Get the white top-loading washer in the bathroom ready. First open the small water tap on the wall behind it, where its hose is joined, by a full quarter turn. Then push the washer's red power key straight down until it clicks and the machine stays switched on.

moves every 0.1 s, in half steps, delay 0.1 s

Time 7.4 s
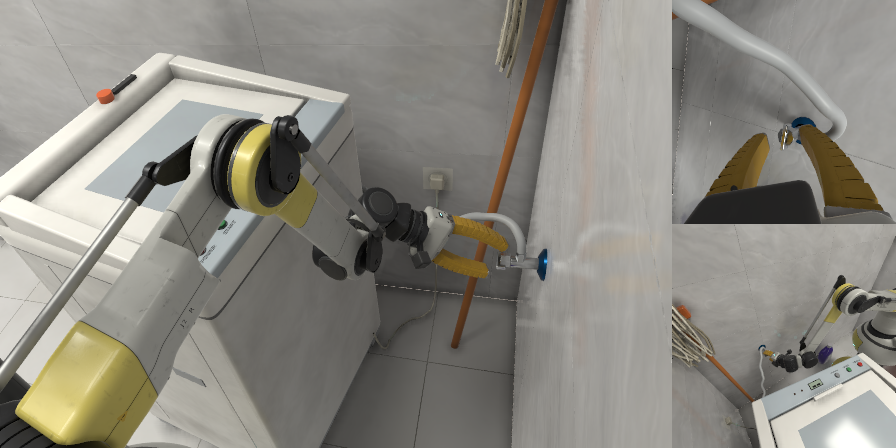C545 R542708425584555493555419521047e456595375

R418430473505504531500
R417428472505504531500
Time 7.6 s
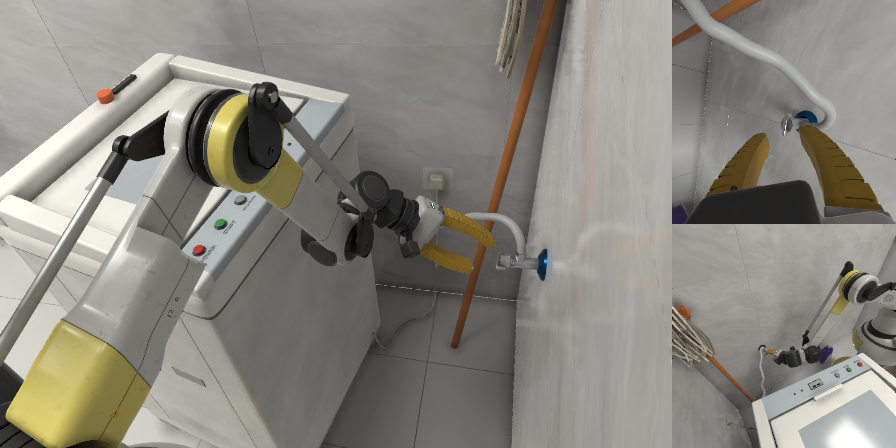C545 R534701423576564494564426519047e453582372

R413424474505504531500
R414424475505506528500
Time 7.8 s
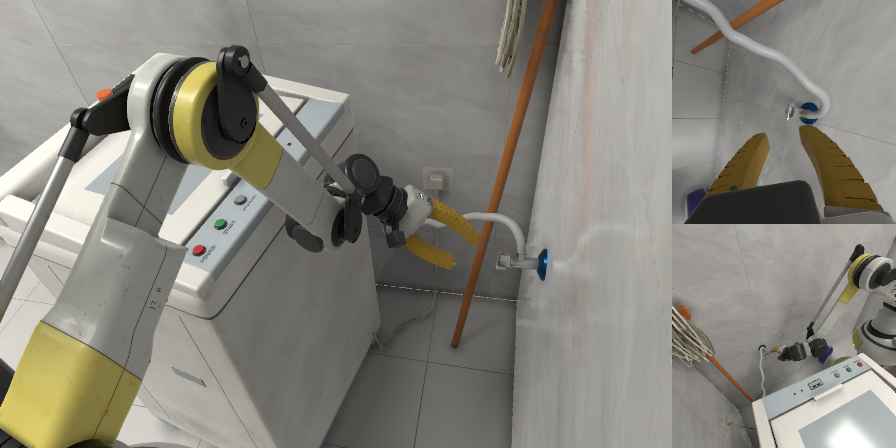C545 R525694420569572494572433517047e449570367

R414428475505506528500
R412430479505504528460
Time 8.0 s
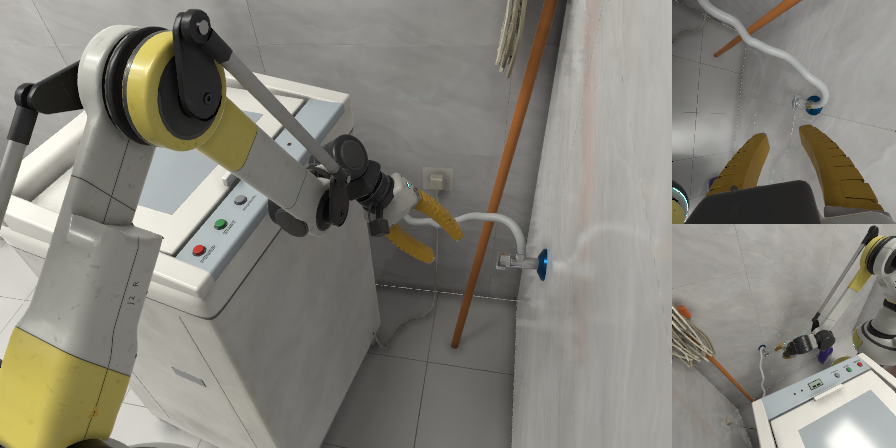C545 R516686417561579494579440515047e444560361

R412430481505504528460
R410432485504504525460
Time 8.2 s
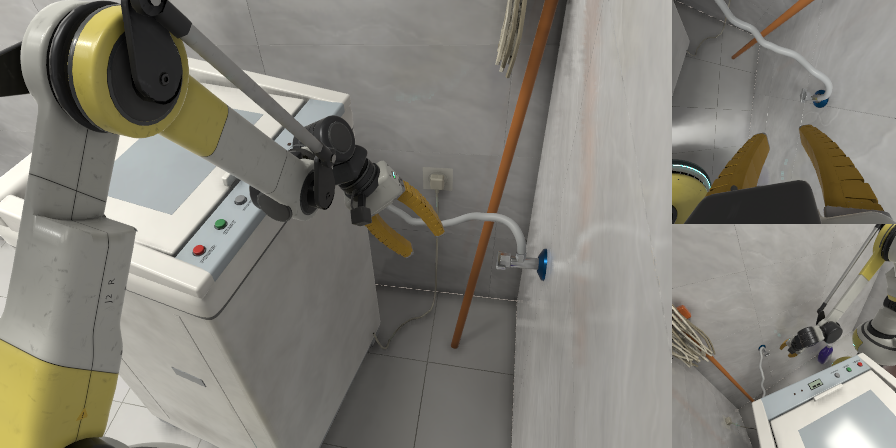C545 R506678415553585494585448513047e439551354

R406432484504504525500
R403434487504504525500
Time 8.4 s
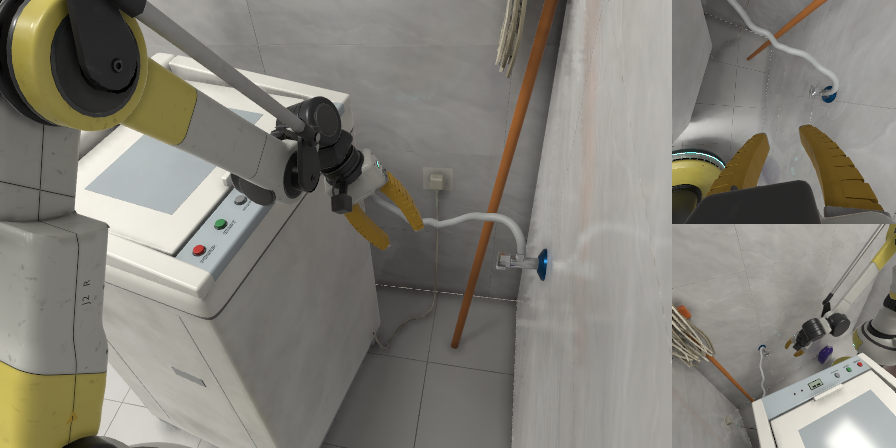C545 R497671413544589495589456511047e435544347

R405438491504504525460
R403438492504506525479
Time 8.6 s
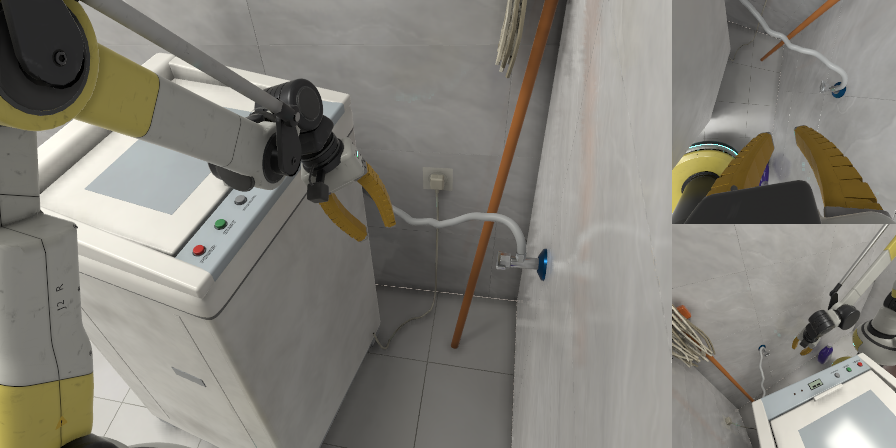C545 R484662411534594496594466509007e428536336

R400436492504504525500
R401438493504504525500
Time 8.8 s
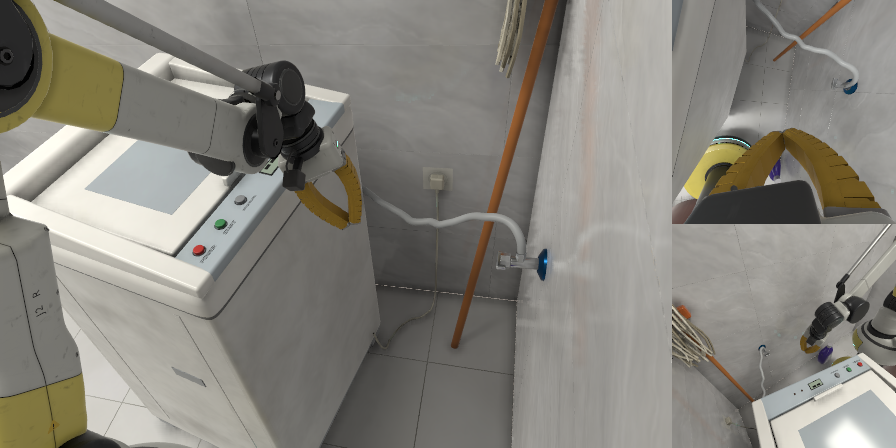C545 R476657410528596496596472507000e425534333

R400438495504504525500
R403440494504504525500
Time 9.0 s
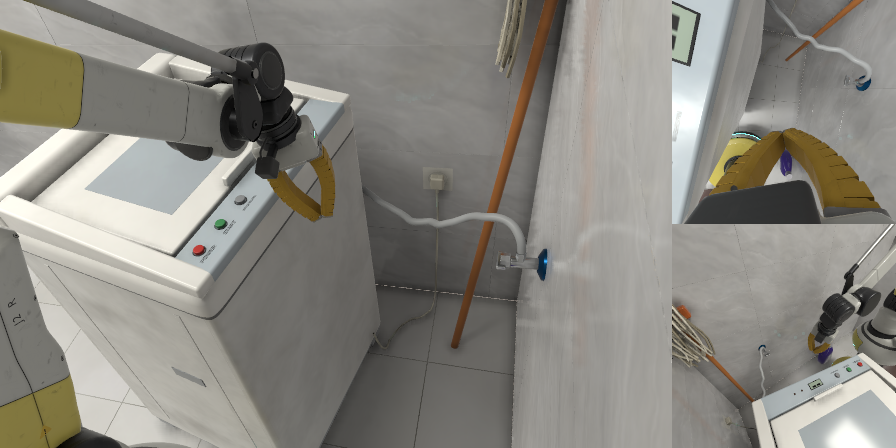C545 R466651409520598497598480506000e421531326

R409444496504504522500
R426454496503504520500
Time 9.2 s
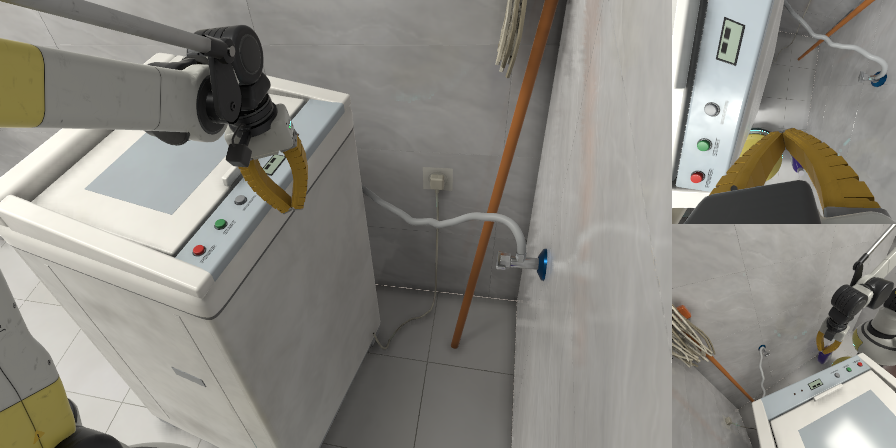C545 R456644408511599498599489504000e418529319

R442466498504502515500
R464478499502502511500
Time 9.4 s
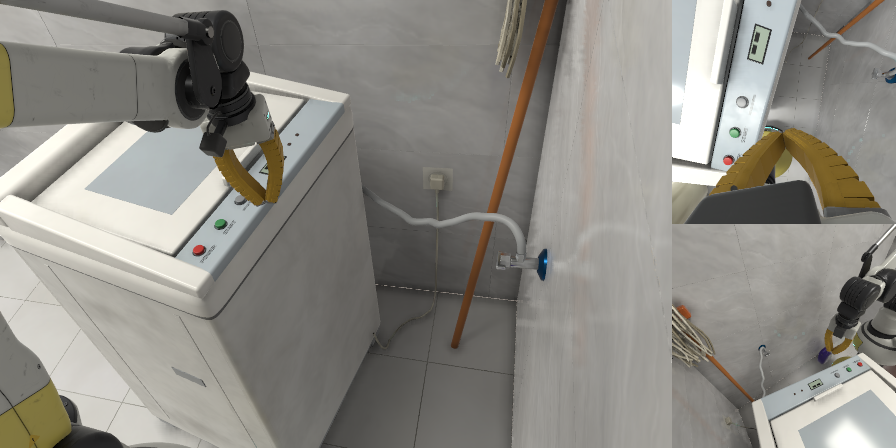C545 R447639408505600499600495503000e416528315

R483490500
hold
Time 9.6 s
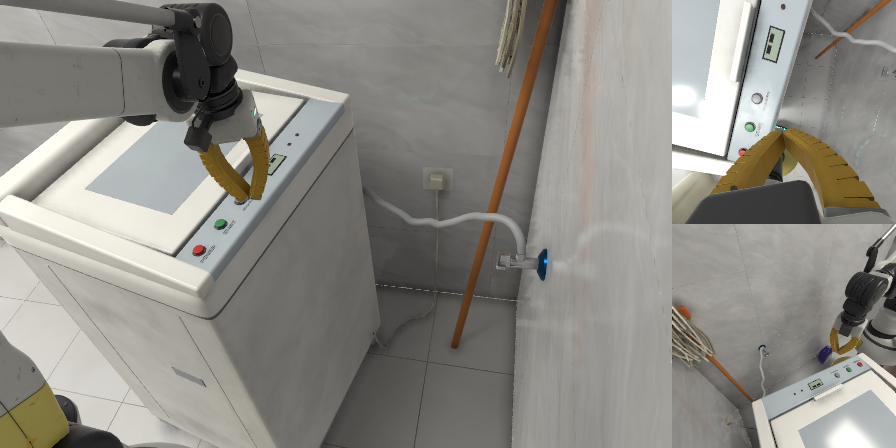C545 R443636407501600500600499502000e415527312

hold
hold
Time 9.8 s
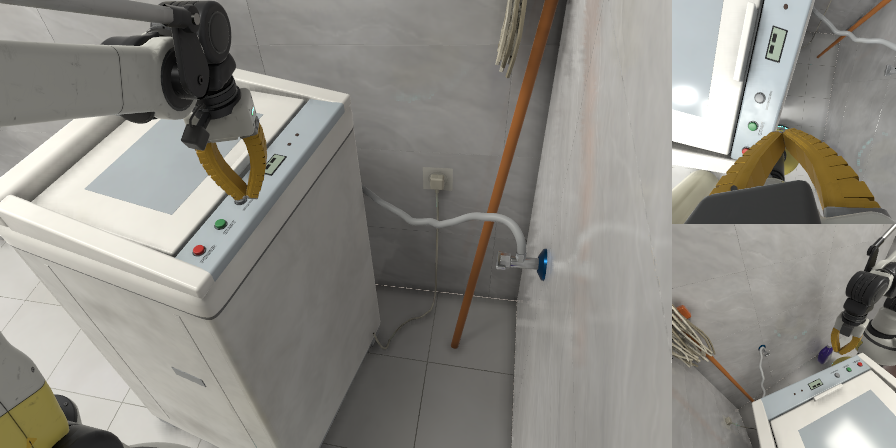C545 R443636407500600500600500502000e415527312

R481502492
R462506480
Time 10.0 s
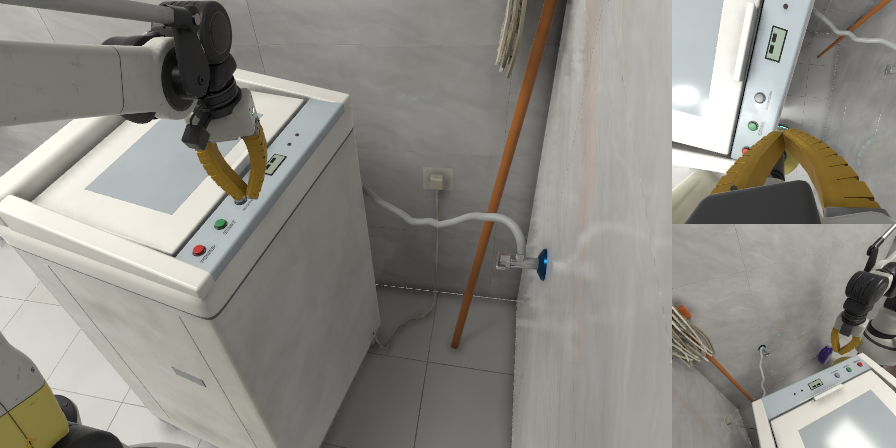C545 R442636407500600500600500502000e415527311

R441508470
R430512467
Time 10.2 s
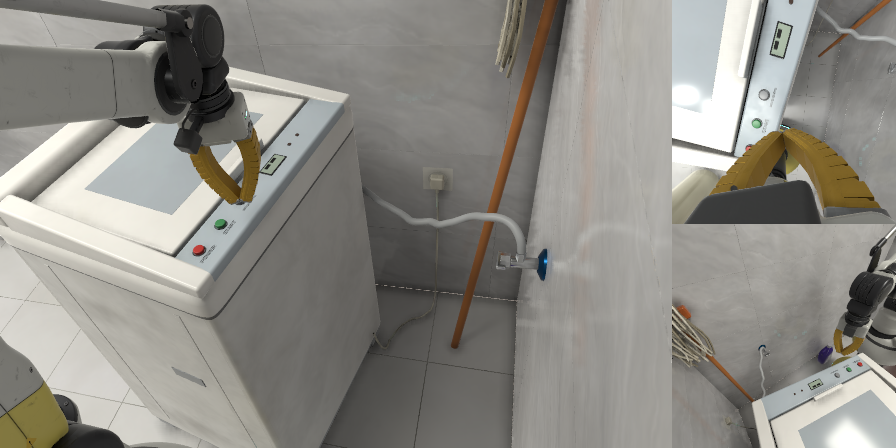C545 R439637405500600500600500502000e414527310

R424514462
R430518464
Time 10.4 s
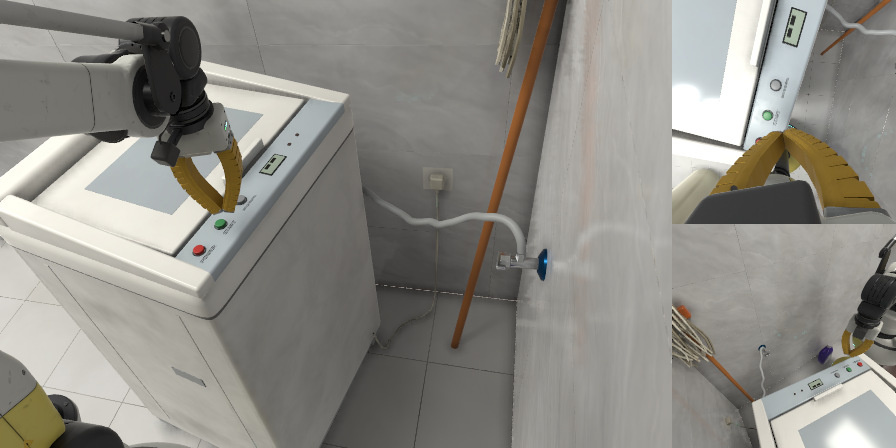C545 R432638402501600500600499502000e412526306

R447534474
R471550486
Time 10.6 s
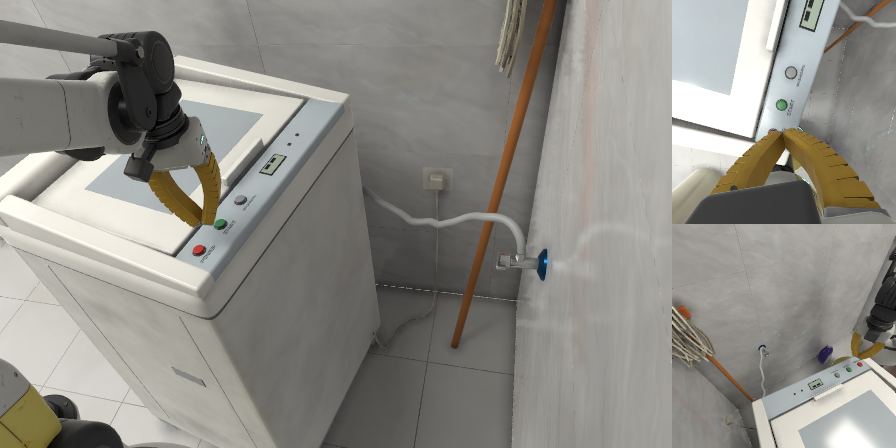C545 R424640398501600500600499502000e411526302

R491550496
R497542498
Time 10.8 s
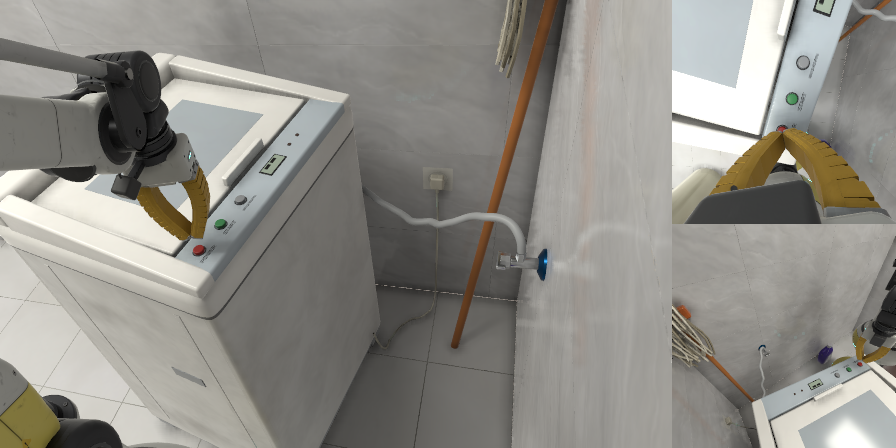C545 R420646396501600500600499502000e411526306

R500532500
R500526500
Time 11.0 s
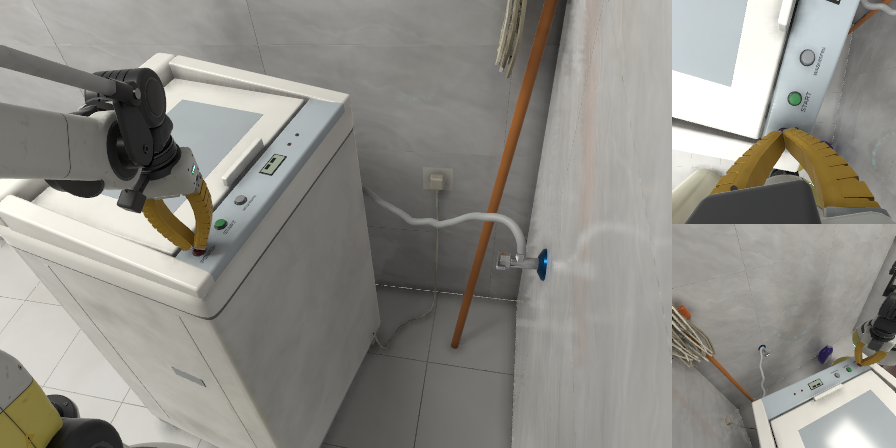C545 R420650396500600500600500502000e412526307

R500516500
hold
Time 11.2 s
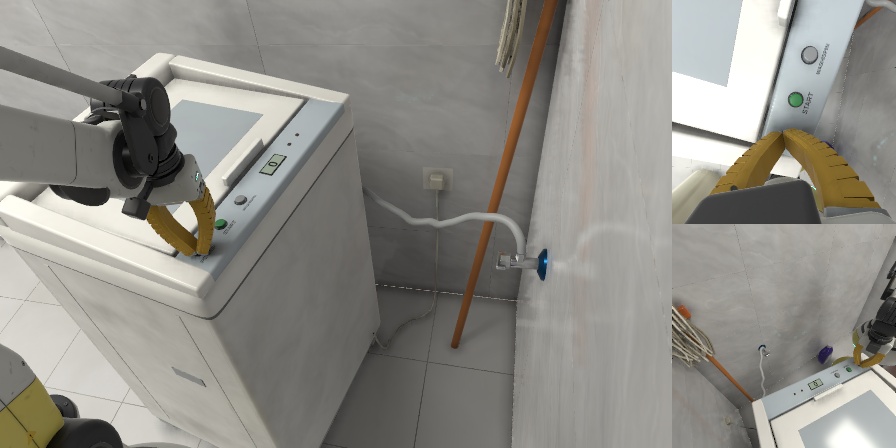C545 R420652396500600500600500502000e412527310

hold
R500486500
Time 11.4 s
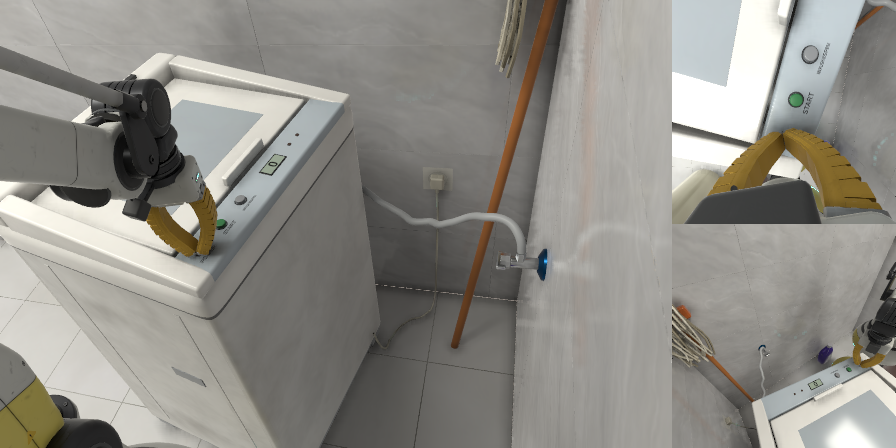C545 R420652396500600500600500502000e412527310

R500462500500500500540
R500436500500500500540
